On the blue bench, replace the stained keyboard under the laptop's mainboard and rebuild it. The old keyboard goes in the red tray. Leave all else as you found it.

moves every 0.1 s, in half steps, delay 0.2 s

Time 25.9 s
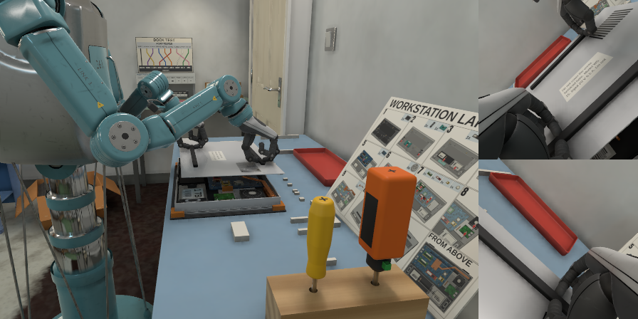C517 R512565457500600500598500520001t518535606i519557608m506545563e440535401 L460564491500600500402500480001t518466606i519443608m506455563e387545533

Rt501514492i503485490 B538548556
B539550558
B539550558
B538548556
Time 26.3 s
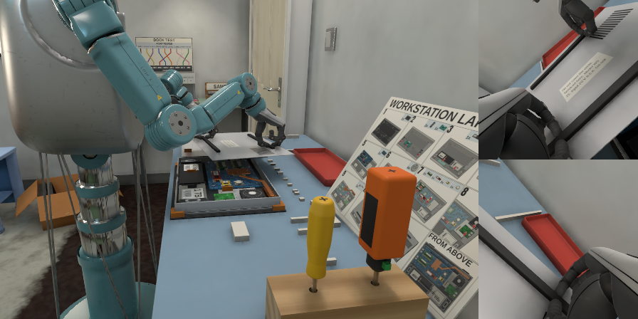C517 R521565493500600499594500533001t518535606i519557608m506545563e459535433 L465564520500600499405499467001t518466606i519443608m506455563e387545556

B536545552
B532540546
B527533539
B521525530
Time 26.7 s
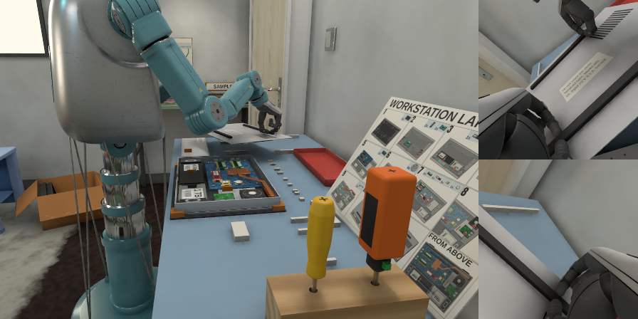C517 R525565544500600499587501549001t518535606i519557608m506545563e474535472 L465565560500600499413499451001t518466606i519443608m506455563e382545581

B514516520
B506507509
hold
hold
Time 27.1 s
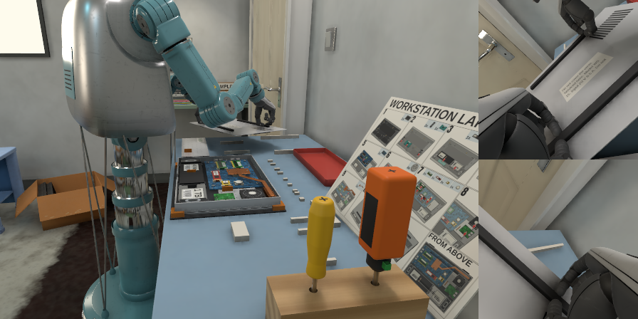C517 R523565577500600499581501558001t518535606i519557608m506545563e480535495 L462565586500600499419499442001t518466606i519443608m506455563e378545595

hold
hold
hold
hold
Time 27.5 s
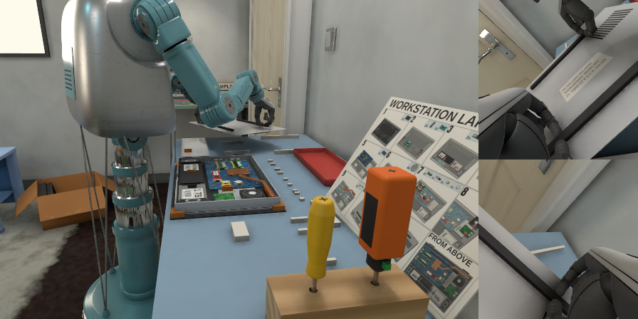C517 R522565577500600499581500559001t518535606i519557608m506545563e480535496 L461564586500600499419499441001t518466606i519443608m506455563e378545595

R515500487500508500500 L518504505500508498500t501486492i503515489
R530504476500518498500 L537508512500518498500
R538506468500522496500 L549510517500522498500e527488542
R540504467500524496500 L553510516500524496500e532482556
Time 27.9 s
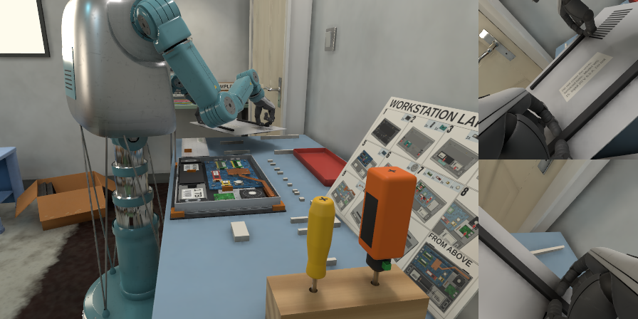C517 R523565576500600499582500557001t518535606i519557608m506545563e480535495 L463565587500600499418500443001t518466606i519443608m506455563e378544595

R538504464500526496500 L555512516500526496500e533480548
R538504464498526496500 L557512518500526498500e532482534
R536504466498524498500 L557510518498524496500e532484526
R536506468500524498500 L557510518498524496500
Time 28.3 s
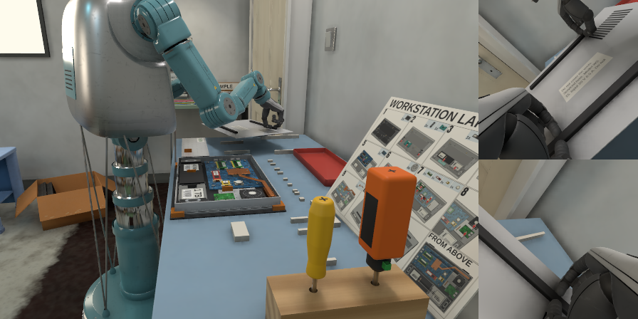C517 R532566569502600500591498542001t518535606i519557608m506545563e480535493 L474567590502600500409502458001t518466606i518443608m506455563e385541605

R534506472500526496500 L559510518500526496500
R534504474500524496500 L559510518500524496500
R541506483500518496500 L559510514500516498500
R553508491498510498500 L563510510500510498500
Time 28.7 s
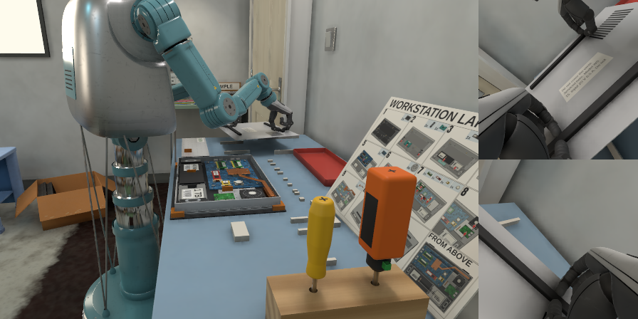C517 R539567563504600499597496525001t518535606i519557608m506545563e480535493 L486570594504600499403503475001t518466606i518443608m506455563e392538610

R564510500 L568512508
R572512507 L572514509
R569514511 L567516510
R561518510 L559520510
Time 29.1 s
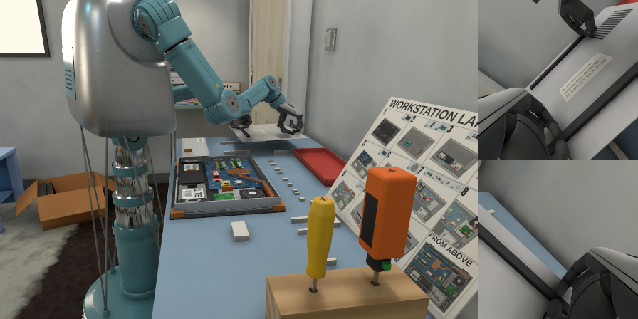C517 R548569560505600498599495516001t518535606i519557608m506545563e484532496 L498572596505600498401505484001t518466606i518443608m506455563e403533610

R538526506502500498500 L538526506
R516530503 L516532503
R504528500 L502530500
R502520500 L498522500
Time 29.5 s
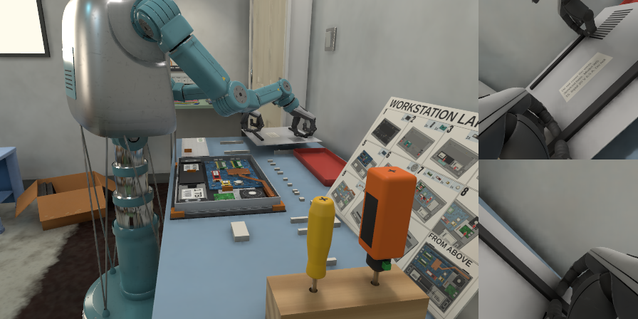C517 R561572562505600497599496516001t518535606i519557608m506545563e489527502 L511576598505600498401505484001t518466606i518443608m506455563e414528606

R500512500t501514493i503485489 L498512500
L498506500
hold
hold
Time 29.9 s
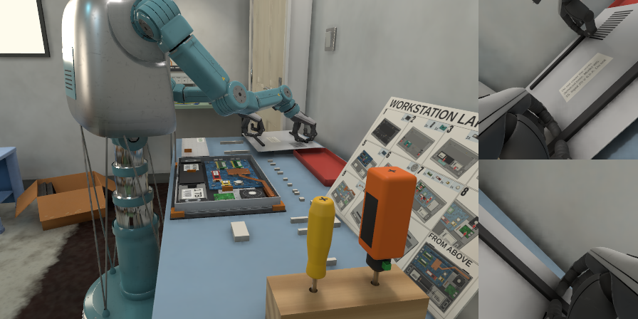C517 R563578562506600498599495516001t518535606i519557608m506545563e489527503 L512581598505600498401505484001t518466606i518443608m506455563e414529605

Rt500507497i501492495 Lt501493497i502508495
Rt499500500i500499500 Lt500499500i500501500
Rt500499500i500501500 Lt500501500i500499500
Rt500498500i500502500 Lt500502500i500498500
Rt501497501i500503500 Lt500503500i500497500
Rt500496501i500503500 Lt500503500i499497500
Rt500494501i499508499m500499504 Lt499507500i498491500m500501504
Rt499494501i499506500m500498507 Lt499508501i498490500m500500506
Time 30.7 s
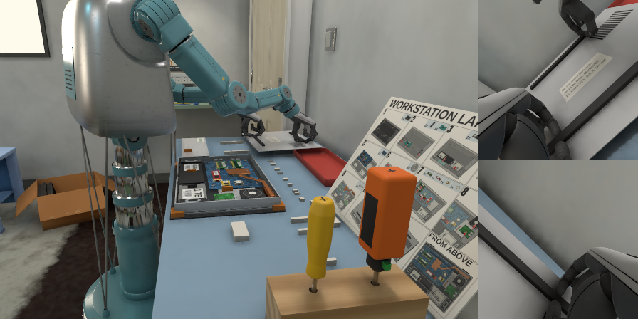C517 R562578562506600498599495516005t518532607i519560608m506545563e488527503 L512581598506600498401505484004t518468606i519441607m506455563e414529605

Rt499494501m500498507 Li498491500m500500506
Rt499496499i499500500m500500506 Lt500505502i499495501m500500506
R498490500m500501505 L498492500t500501501i500499500m500501506
R496468500 L494470500t500494499i501507498m500500503
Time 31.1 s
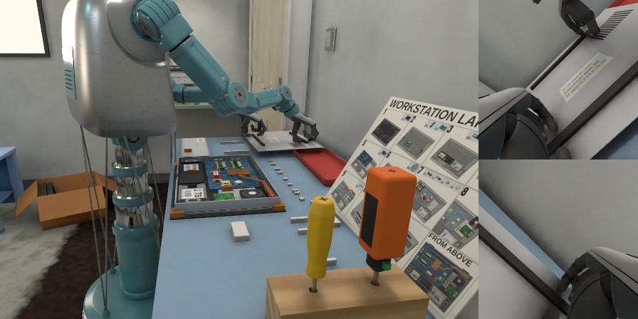C517 R562578562506600498599495516013t517526607i518566608m506542570e488527503 L512581598506600498401505484015t517474606i517431607m506456569e414529605

R480456501500496500500t500502500 L476454500t501485495i503515494m500500498
R452460503500492502500t500504500 L448456503t502479491i504520490m500500497
R425474507500486502500e478524466 L422470505500498502500t500503501i499497502m500500502e434524534
R409488510500484502500 L405482506500498504500
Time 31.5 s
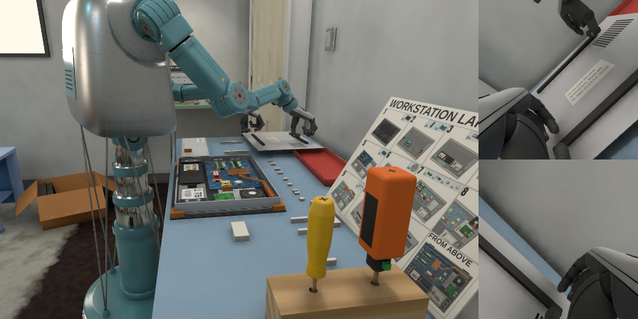C517 R559572562506600498598495518014t517525606i517566608m506543574e488528501 L509574598505600498401505484002t517466604i519441604m506456571e412529607

R401498510500482502500 L397490505
R399500509500482504500 L395494505500500504500t500505502
R399498509500482504500 L395494505502498504500
R399498509500482504500 L395492505
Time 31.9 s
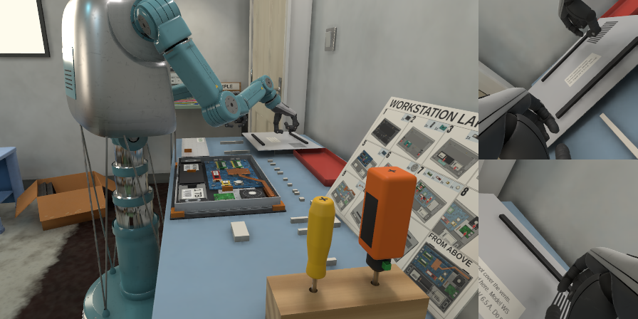C517 R543569564505600499596496528012t517528606i517566608m506543574e482534494 L492571599504600499402504483009t517470605i518436607m506456574e396535613

R399500509500482504500 L395492505500498504500
R399500509500482504500 L395492505
R399500509500482502500e467516484 L395494505500500504500
R399500509500482502500e469514486 L397494505502500504500
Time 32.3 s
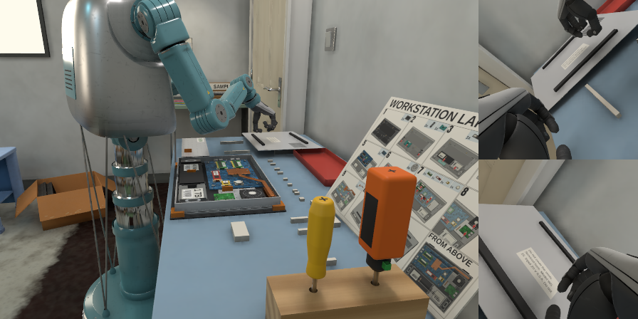C517 R519569566503600500591498542011t517528606i517566608m506543574e473539489 L467569600503600499402502482011t518472606i517435607m506456574e377537618

R401500510500482504500e467512490 L414494504
R403498510500484504500e466510494 L440496504500498504500
R419498509500486502500e478506495 L464498502
R445500506500490502500e500500494 L482500501500500502500
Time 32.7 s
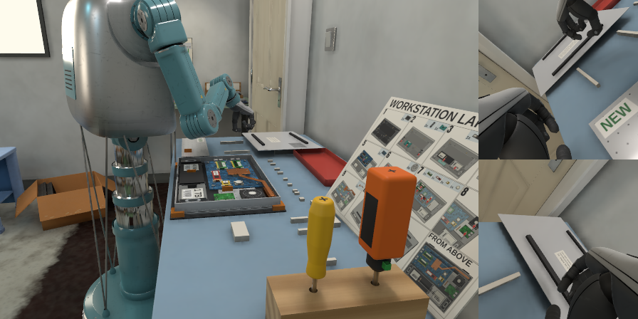C517 R498568568501600500585499553011t517528606i517566608m506543574e466542486 L448567601501600500402501482011t518472606i517435607m506456574e357533622

R470502502500494502500e512496495 L494500502
R486500501e510498499
R494500502 L500500500
hold
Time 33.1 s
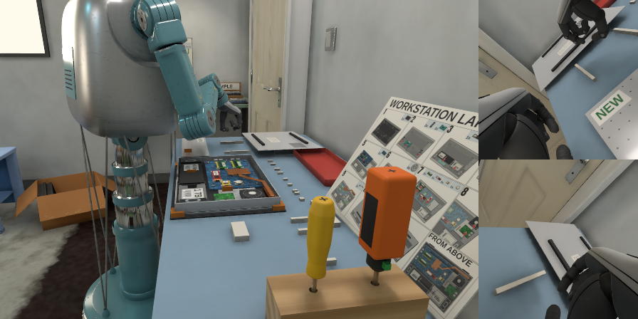C517 R487568569500600500581499558011t517528606i517566608m506543574e465542485 L444567602500600500402500481011t518472606i517435607m506456574e353531623

hold
hold
R500496500e492498501 L500496500
R500482500e474490504 L500484500e498486494
R500466500e459476507 L500466500e495474486
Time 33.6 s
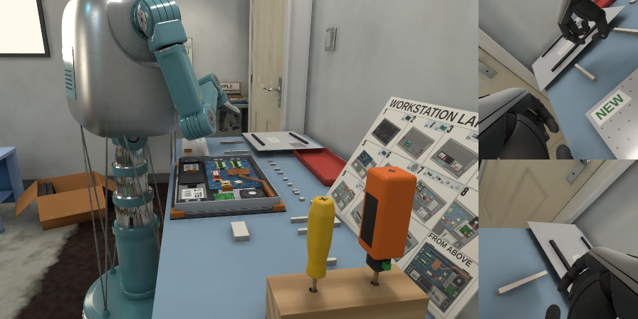C517 R487568569500600500581500558011t517528606i517566608m506543574e465543485 L444567602500600500402500481011t518472606i517435607m506456574e353531623

R498452500e457466509 L498452500e495466482
R498444500e461462511 L498444500e499464484
R500448500e467462510 L500448500e499464488
R500456500e471460508 L502456500e499462488
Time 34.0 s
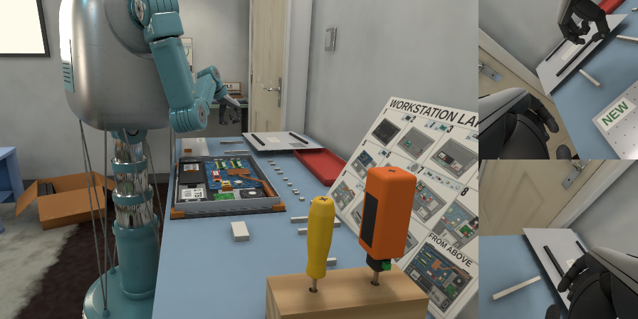C517 R487560569500600500581500558011t517528606i517566608m506543574e458538486 L444559602500600500402500481011t518472606i517435607m506456574e352526621

R500458500e472460506 L500458500e497462488
R500460500e472460506 L500460500e497462488
R500464500e470460506 L500464500e497462488
R500474500e468462504 L500474500e495466486
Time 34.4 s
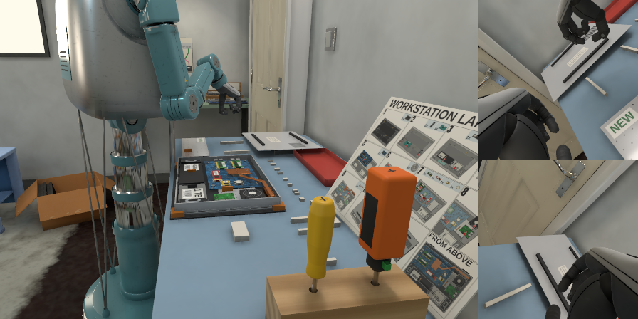C517 R487551570500600500581500558011t517528606i517566608m506543574e452530489 L444550602500600500402500481011t518472606i517435607m506456574e352518618

Re472478506 Le495482488
hold
hold
hold
